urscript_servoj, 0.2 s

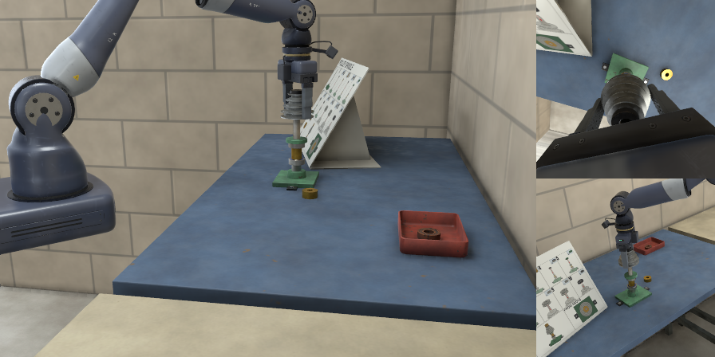R joints 8 47 56 0 77 -1, 623 -77 173, 1 0 -100, -12 -99 0, 79. Torso joints 472. Base. Camera -176 -1168 382, 53 81 -27, 84 -55 -1
servoj([0.1361, 0.8117, 0.9772, 0.0006, 1.3428, -0.0111])
rq_move(73)
set_torso([0.472])
set_base([0.000, 0.000, 0.0000])

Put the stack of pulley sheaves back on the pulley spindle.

servoj([0.1363, 0.8281, 1.0023, 0.0007, 1.3014, -0.0114])
rq_move(96)
